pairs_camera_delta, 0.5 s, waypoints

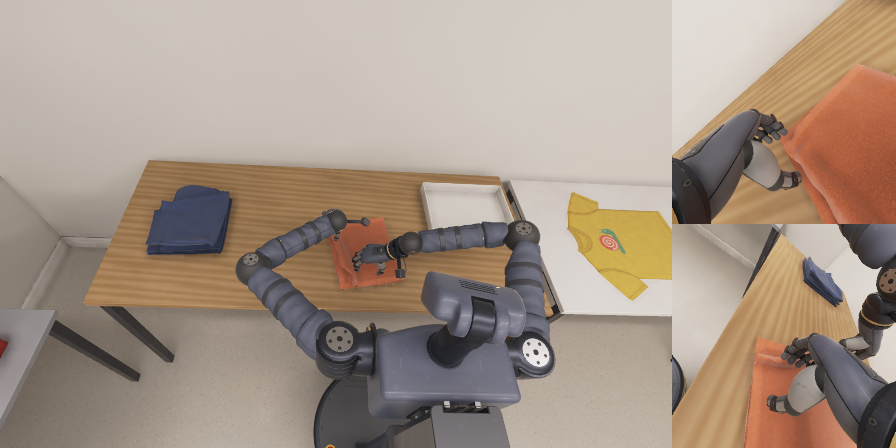R 115 166 1230, -7 59 80, -98 -21 7, 61, tips 15 9 124, 21 85 125, 4 85 125, -13 85 122, -28 87 109. L 0 22 1340, -7 59 80, 2 80 -59, 61, tips 15 -9 125, 21 -85 126, 4 -85 125, -12 -86 122, -28 -87 109. Base. Camera 1152, 7 -60 -80

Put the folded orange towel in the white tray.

R: position x=+71 y=-54 z=+57 rotation rx=-4.6 ry=+18.5 rz=+28.4 grip=+1 thumb thumb_x=+0 thumb_y=+0 thumb_z=+0 index index_x=+0 index_y=+0 index_z=+0 middle middle_x=+0 middle_y=+0 middle_z=+0 ring ring_x=+0 ring_y=+0 ring_z=+0 little little_x=+0 little_y=+0 little_z=+0 | L: position x=+37 y=+57 z=-25 rotation rx=+0.1 ry=+7.1 rz=+1.9 grip=+1 thumb thumb_x=+0 thumb_y=+0 thumb_z=+0 index index_x=+0 index_y=+0 index_z=+0 middle middle_x=+0 middle_y=+0 middle_z=+0 ring ring_x=+0 ring_y=+0 ring_z=+0 little little_x=+0 little_y=+0 little_z=-1
